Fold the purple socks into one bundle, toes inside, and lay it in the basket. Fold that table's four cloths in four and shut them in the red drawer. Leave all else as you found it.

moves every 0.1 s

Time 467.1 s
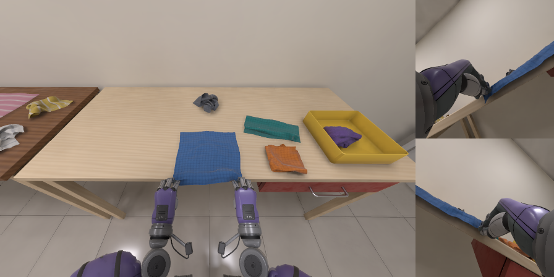C548 R525622305502551586501414551000t513543624i523546624m503550626r487547621e580597205 L470622306502550587499587450000t514453624i524454624m505451627r487453622e403592226 E500548

hold
hold
hold
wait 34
R500501497502500500500 L500501498
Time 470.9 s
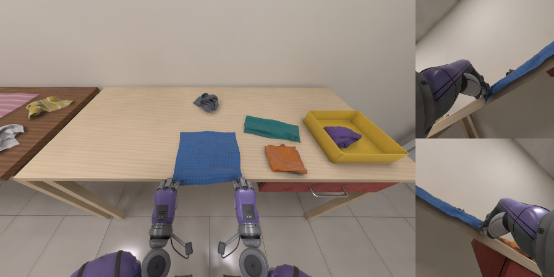C548 R525622305502551586501414551000t513543624i523546624m503550626r487547621e580597205 L470622306502550587499587450000t514453624i524455624m505451627r487453622e403592226 E500548

R500501495503500500500t503518493i497492497m501494497r500501500 L500501495501500500500t503484494i496507497m500507496r500499500
R500500495t502506497i498501500m501501498r500506501 L500500495t502496498i497500500m500500498r500494500
R500500496501500500500t502501499i499504501m501501499r500505500 L500500497501499500500t501502500i498495502m500499499r500496500
R500501498501500500500t502494500i500505499m501507499r500507500 L500501498501499500500t502510500i499493500m500492500r500493500
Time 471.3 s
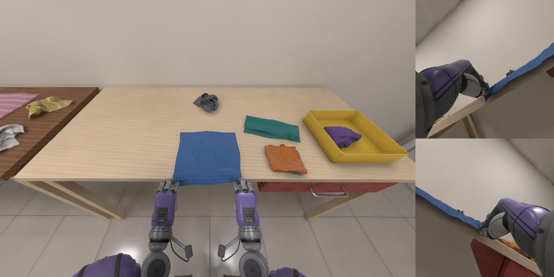C548 R526622303502548587501413548000t513541624i521548625m504552625r487551622e580597204 L470622304501549587500587451000t513454624i522452625m504449626r487449622e403592225 E500548

R500502499501500500500t503499500i500505501m500502500r500503500 L500502499502500500500t502505500i501494501m500499499r500499500
R499502499501500500500t503494500i500505499m500507500r500507500 L500502499t502509501i500492501m500494500r500494500
R499503499501500500500t501498500i500506500m500502500r500504500 L500502499501500500500t501504501m500499500r500497500
R500503500502500500500t500493500i500511500m500507500r500508500 L500503499t500508500i499492500m500493500r500492500
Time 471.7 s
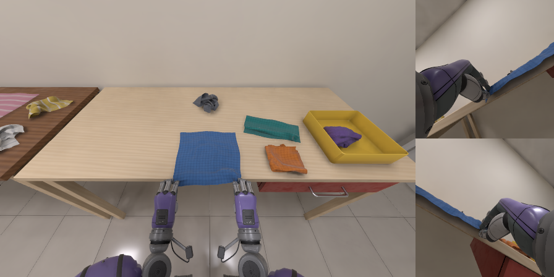C548 R525623302502547588501412547005t516536624i521554624m504558625r487558621e580597204 L470623304501547588500588453004t514462625i522444626m504443626r487444622e404593225 E500548

R501502500t499498500i500506501m500502500r500503500 L501503499501500500500t500502500i500498500m500499500r500498500
R500502499t500493500i500508501m500506500r500507500 L500502499t501506500i499494500m500494500r500494500
R500503499501500500500t500497500i500503500m500502500r500502500 L500502499501500500500t501501500i499499500m500498500r500498500
R500503499t500492500i500507500m500507500r500507500 L500503500502500501500t501507500i499493500m500493500r500493500
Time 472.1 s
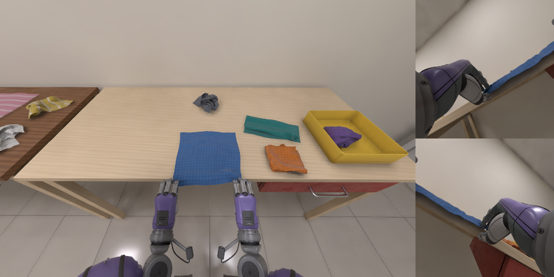C548 R525624302502545589501411545018t515530624i521564625m504564625r487564621e580598205 L470624303501546589500589454014t515468625i521439626m504438626r487438622e405593225 E500548

R500502500501500500500t500498500i500502500m500502500r500502500 L500503500t500501500i500499500m500499500r500499500
R500503500501500500500t500494500i500506500m500506500r500506500 L500503499501500500500t500506500i500494500m500495500r500494500
R500503500501500500500t500498500i500502500m500502500r500502500 L500503499t500501500i500499500m500499500r500499500
R500503502501500500500t500493500i500507500m500507500r500507500 L500503502501500500500t500507500i500493500m500494500r500494500
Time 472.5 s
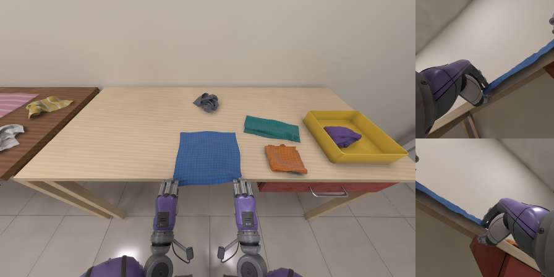C548 R525625302502544590501410544029t515525624i521569625m504569625r487570621e580598206 L470625303501544590499590456023t515472625i521434626m504434626r487433622e405594225 E500548

R500502505501500500500t500498500i500502500m500502500r500502500 L500503505t500501500i500499500m500499500r500499500
R500502506501500500500t500493500i500507500m500507500r500506500 L500502506501500500500t500506500i500494500m500494500r500494500
R500502506501500500500t500492500i500507500m500507500r500507500 L500502506501500500500t500510500i500491500m500490500r500490500
R500502506501500500500 L500501507501500500500t500511500i500490500m500490500r500490500
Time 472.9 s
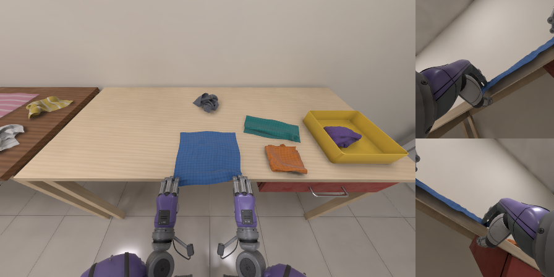C548 R525626304502542591501409542043t515518624i521576625m504576625r487576621e579599208 L470626305501543590499590457037t515479625i521427626m504427626r487426622e406595226 E500548

R500501507 L500500507t500507500
R500500507 L500500507
R500499506 L500500506
R500500504 L500500504
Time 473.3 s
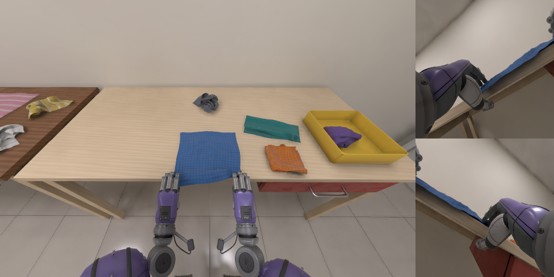C548 R526626307502542591501409542050t515514624i521579625m504579625r487580621e578600209 L470626308501542591499591458049t515486625i521421626m504421626r487421622e407595228 E500548

hold
R500500500
hold
hold
R500501498
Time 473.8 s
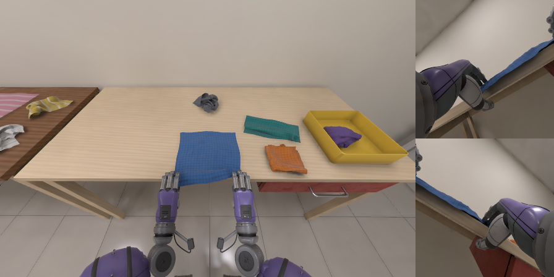C548 R526626308502542591501409542050t515514624i521579625m504579625r487580621e578600210 L470626309501542591499591458050t515486625i521421626m504421626r487421622e407595228 E500548

R500501496
R500501494
R500500492
R500500492
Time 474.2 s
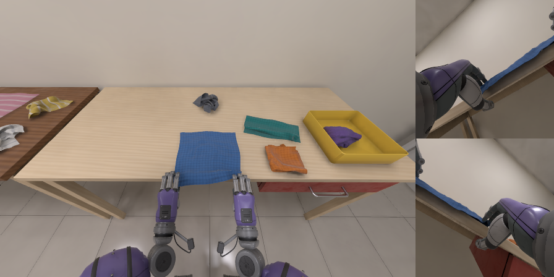C548 R525626305502542591501409542050t515514624i521579625m504579625r487580621e578599208 L470626309501542591499591458050t515486625i521421626m504421626r487421622e407595228 E500548

R500500492
R500500492
R500500492
R500500492
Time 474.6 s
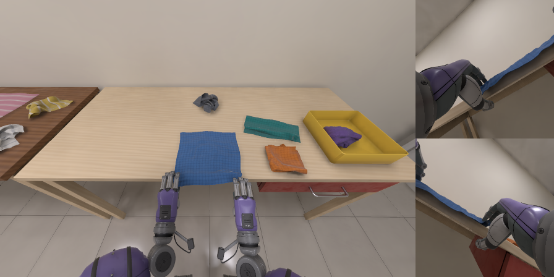C548 R525626301502542591501409542050t515514624i521579625m504579625r487580621e579598206 L470626309501542591499591458050t515486625i521421626m504421626r487421622e407595228 E500548

R500500492
R500501493
R500501495
R500500497
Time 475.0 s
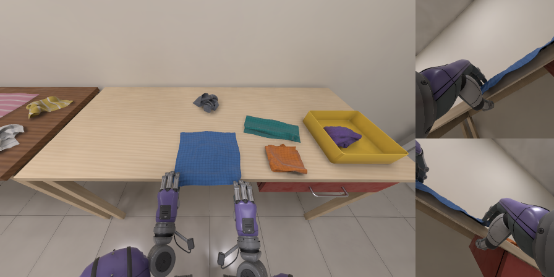C548 R525626299502542591501409542050t515514624i521579625m504579625r487580621e580598205 L470626309501542591499591458050t515486625i521421626m504421626r487421622e407595228 E500548

hold
hold
hold
L500502500
L500504500
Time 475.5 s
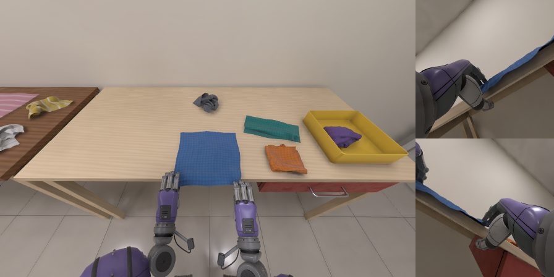C548 R525626299502542591501409542050t515514624i521579625m504579625r487580621e580598204 L470626309501542591499591458050t515486625i521421626m504421626r487421622e407595228 E500548

L500506500
L500505500
L500504500
L500503500
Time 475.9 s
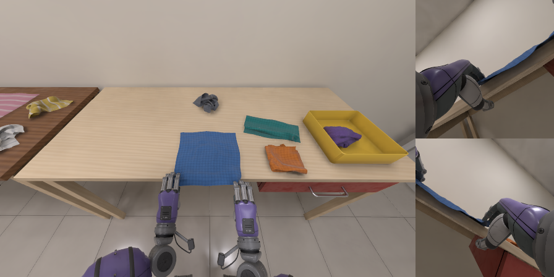C548 R525626299502542591501409542050t515514624i521579625m504579625r487580621e580598205 L470628309501542591499591458051t515486625i521419626m504420626r487421622e408596228 E500548

Li500501499m500501499
L500502501i500502499
hold
Li500503500
Lm501503500
Li500504500
hold
R500499500 Li500504500
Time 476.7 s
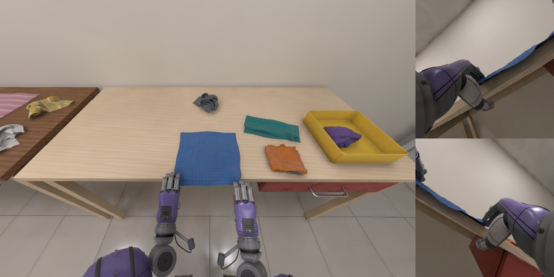C548 R525626299502542591501409542050t515514624i521579625m504579625r487580621e580598205 L470628309501542591499591458052t515486625i521419625m504419625r487421622e408596228 E500548

R501495500 L500502500i500505500m500503500
R502492500 Lm500504500
R503489500
R503487501
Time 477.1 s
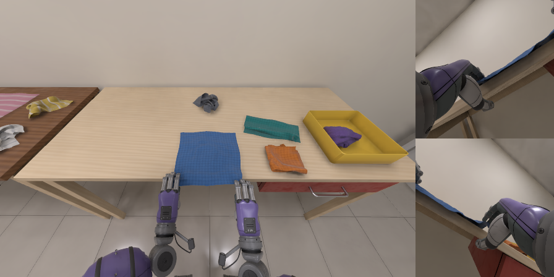C548 R526624299502542591501409542050t515514624i521579625m504579625r487580621e581597204 L470628309501542591499591458051t515486625i521419625m504420626r487421622e408596228 E500548

R503487501 Li501505500
R503488500
R502489500 Li500506500m499504499
R502490500
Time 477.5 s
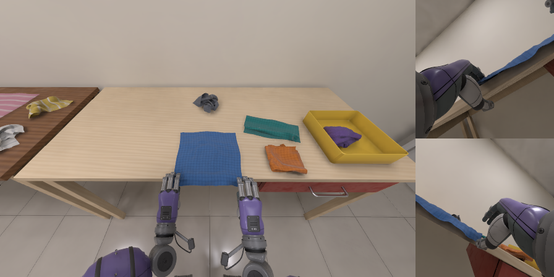C548 R527618299502542591501409542050t515514624i521579625m504579625r487580621e583595203 L470628309501542591500591458051t515486625i522420626m504420625r487421622e408596228 E500548

R502492500
R501494500 Lm500504499
hold
R500499501 Li500506499
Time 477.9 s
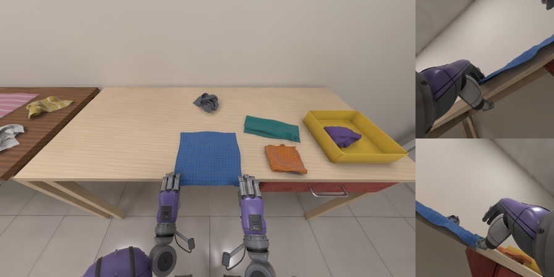C548 R528615299502542591501409542050t515514624i521579625m504579625r487580621e584594202 L470628309501542591500591458050t515486625i521420625m504420625r487421622e408596228 E500548

hold
L499502500
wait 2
R499505500 L499501499
R498510500 L499499498499501500500
